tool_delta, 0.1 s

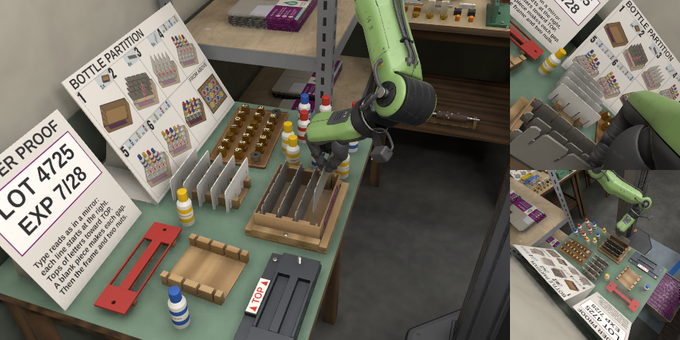R 98 560 713, -1 97 26, -89 -12 44, 0, tips 15 38 125, 17 49 125, 6 45 63, -10 43 55. Base. Camera 688, -3 62 78, 100 5 0

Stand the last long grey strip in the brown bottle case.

R502499507500500500501t503515495i501495498m500499500r500499500 B500500500
